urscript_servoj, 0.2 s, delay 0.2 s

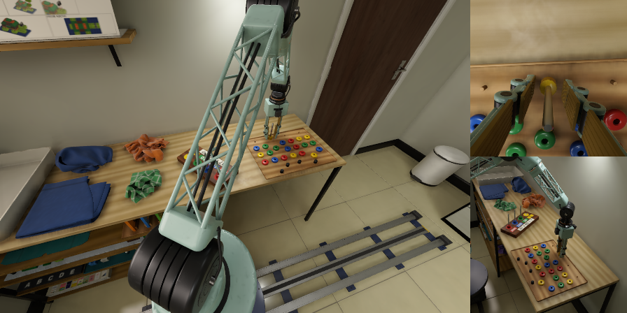R joints 131 51 86 0 43 -30, -553 -670 39, 0 0 -100, -98 18 0, 46. Torso joints 54. Base. Head -108 44. Camera -45 132 727, -22 -69 -69, -95 31 0
servoj([2.2859, 0.8983, 1.4945, -0.0016, 0.7530, -0.5317])
rq_move(188)
set_torso([0.054])
set_base([0.000, 0.000, 0.0000])
set_head([-1.8825, 0.7668])

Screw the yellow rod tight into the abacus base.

servoj([2.2860, 0.9013, 1.4988, -0.0014, 0.7418, -0.5318])
